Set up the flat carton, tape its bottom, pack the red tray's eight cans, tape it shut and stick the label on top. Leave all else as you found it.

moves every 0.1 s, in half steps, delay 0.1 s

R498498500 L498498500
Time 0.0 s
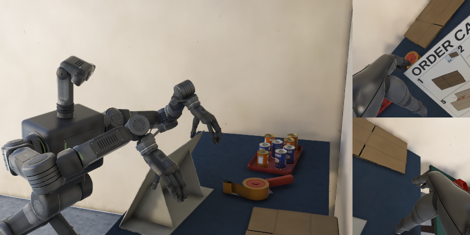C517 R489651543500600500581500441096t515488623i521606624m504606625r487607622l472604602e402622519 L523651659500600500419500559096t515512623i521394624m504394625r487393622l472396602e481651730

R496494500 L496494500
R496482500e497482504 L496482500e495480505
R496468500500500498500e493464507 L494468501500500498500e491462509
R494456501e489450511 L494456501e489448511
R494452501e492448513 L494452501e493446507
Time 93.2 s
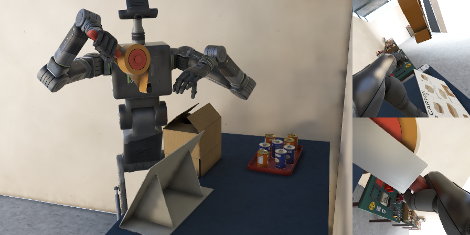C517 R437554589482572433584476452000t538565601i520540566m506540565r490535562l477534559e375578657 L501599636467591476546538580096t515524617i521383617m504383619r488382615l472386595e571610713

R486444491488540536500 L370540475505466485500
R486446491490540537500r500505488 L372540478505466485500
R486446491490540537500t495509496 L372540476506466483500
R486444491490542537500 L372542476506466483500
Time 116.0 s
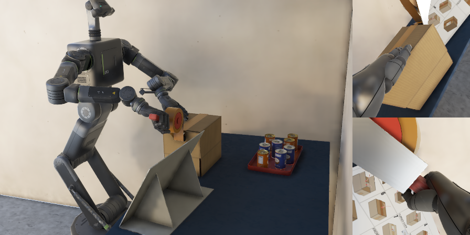C517 R483642641520587454596473491000t538565602i520541566m505540565r490536562l477534559e373598674 L487660742510599488440516578029t555396574i527357597m499347603r483355598l460378585e483630845

R513494529489500505500t497508495 Lm508512512r499498498
R521460543473500514500 Lr500500499
R528426558457500521500 Lm509512512r499498497
R534408572448502525500m501507492e563486503 Lr500498497
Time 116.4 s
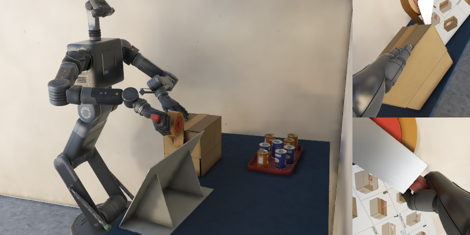C517 R484642643516582445597478494000t538565602i520541566m505540565r490536562l477534559e375599675 L487660742510599488439516578029t555396574i527357597m499347602r482356599l460378585e483630845

R537408578445502524500i502504488e576486508 Lm510512511r500499498
R519416544458502519500e553482505 Lm511512511
R494426492e510476498 Lm511513511r499498498
R472424447500504500500e474468490 Lm511512511r498498497
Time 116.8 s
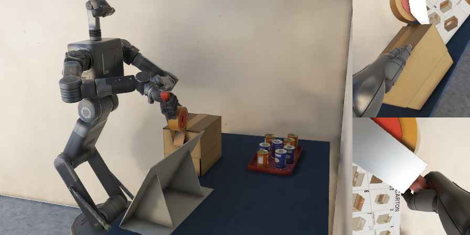C517 R489624654504558419600493500000t538565601i521541566m506540565r490535562l477534559e387597676 L487660743510599488439516578029t555396574i527357597m501347602r484357600l460378585e483629845

R463412431511502495500t496508496i501504488e458462488 Lm510513512r497498497
R469394444516500493500r500506489e470460491 Lm507514513r497499497
R479376463516500493500e487458495 Lm505514513r497498497
R492398486513500494500t495509495e501466497 Lr497498496
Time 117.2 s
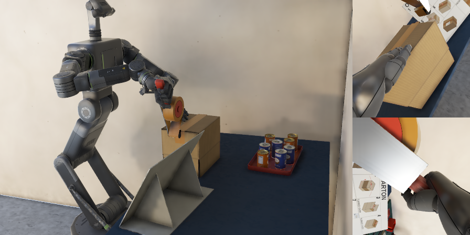C517 R483608642504560420600493499000t539565602i521541566m506540565r490536562l477534559e381590674 L487660742510599488440515578029t555396574i527357597m508347601r484356599l460378585e483629844

R499444498i500504488e502480499 Lr497498496
Lm503514513r497497494
Lr497497493
Lr498496492
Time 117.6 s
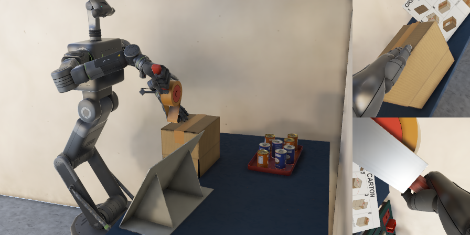C517 R483595640505563423600490499000t538565602i520541566m506540565r491536562l477534559e381585673 L487660742509599488440515579029t555396574i527357597m509347601r482355598l460378585e483629844

Lm501514514r501499498
Lr502502503
R499496507 Lm500514514r502502504
Lm499514514r501502504
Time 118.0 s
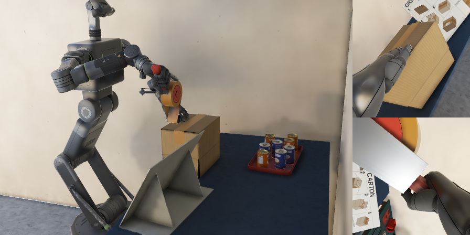C517 R483596640505563423600490499000t538565602i520541566m506540565r491536562l477534559e381586673 L487660742509599488440515579030t555396574i527357597m508346602r481353594l460378585e483629844

R501496506m500506492
Lm498514513
Rr499505489
hold
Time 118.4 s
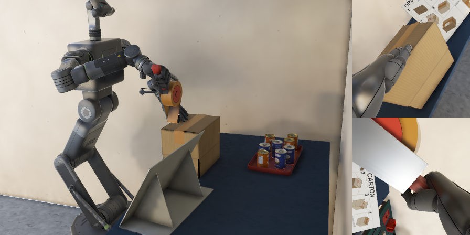C517 R483596640505563423600490498000t538565602i520541566m505540565r491536562l477534559e381586673 L486660742510599488441515579030t555396574i527357597m506346602r482355597l460378585e483629844

R503496512505498498500 L498504505m499514513
R513494544515486494500t496509494i501504488 L499462507m499514513
R526492578524472489500 L501422506m498514513
R534490601531462486500 L504406509501504506500
